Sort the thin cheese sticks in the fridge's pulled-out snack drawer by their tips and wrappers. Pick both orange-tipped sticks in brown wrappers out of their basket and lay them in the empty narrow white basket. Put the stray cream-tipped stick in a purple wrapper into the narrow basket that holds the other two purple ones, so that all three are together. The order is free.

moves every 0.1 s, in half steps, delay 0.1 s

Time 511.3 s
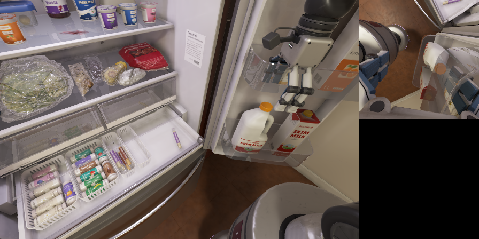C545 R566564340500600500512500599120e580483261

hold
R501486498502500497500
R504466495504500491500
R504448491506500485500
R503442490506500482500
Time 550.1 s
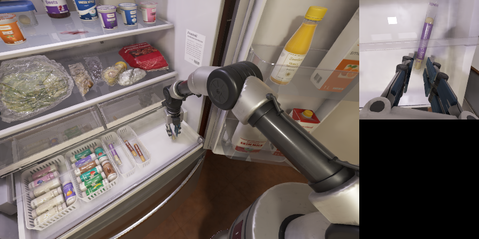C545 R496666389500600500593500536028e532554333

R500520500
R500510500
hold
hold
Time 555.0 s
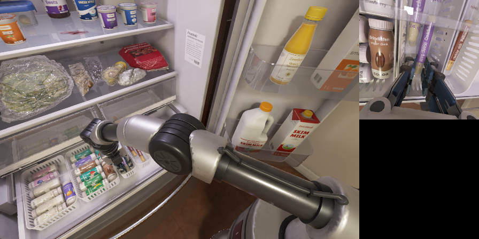C545 R445668340517598510582481554018e501569300

hold
hold
R500500500501500498510
R500502500501500498505
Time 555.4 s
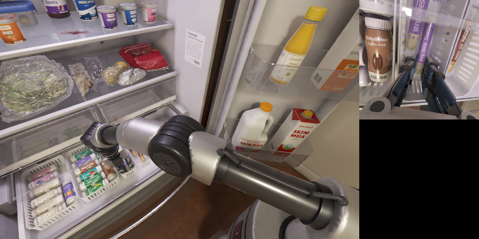C545 R445669340517598511582480554018e500569300

hold
R501492498497500500500
R500474497
R500446497494496508500
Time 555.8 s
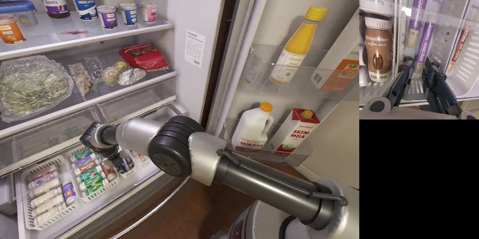C545 R445669340517598511582480554023e500569300

R501424491490494517537
R514408495486494519500
R527400500488494516500
R537400507492494511500
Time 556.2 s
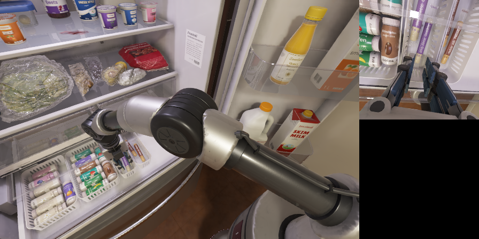C545 R446654339507600506581491558027e504550301

R542402510494494505500
R539414511495496504500
R529436508496496502500
R518460506497498500500
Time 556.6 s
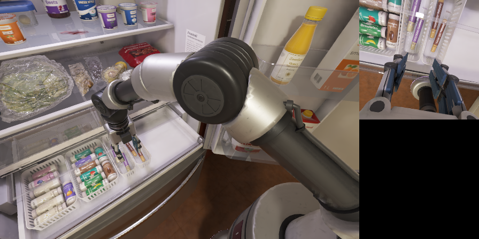C545 R454635341500600501579499561060e514529302

hold
R502498501
R500502500500500500500
R500500500
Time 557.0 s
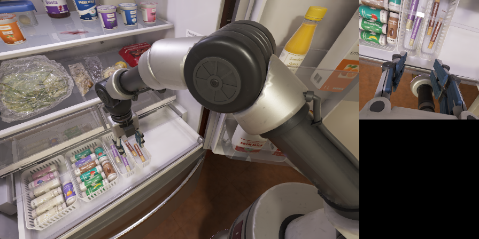C545 R456630341500600500579500562060e516526302

hold
hold
hold
hold
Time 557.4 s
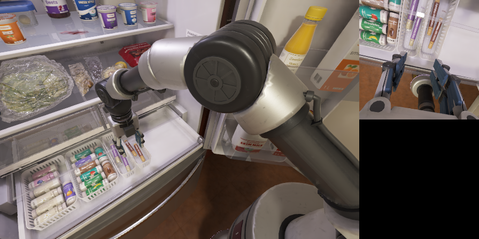C545 R456630341500600500579500562060e516526302

hold
hold
hold
hold
